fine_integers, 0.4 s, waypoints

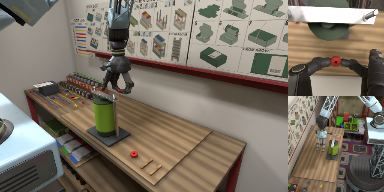R 621 229 964, 0 0 -100, 6 100 0, 23, tips 0 -25 158, 30 108 170, 0 21 160, -30 99 175. Base. Camera 81 -400 1275, 69 62 -38, 66 -75 -2
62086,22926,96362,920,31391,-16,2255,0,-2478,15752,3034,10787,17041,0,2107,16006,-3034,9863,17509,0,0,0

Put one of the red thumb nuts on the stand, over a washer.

59834,26047,98972,-6151,30794,-20,826,0,-1639,15429,3034,10856,16950,0,693,15369,-3034,9826,17528,3,2,-3
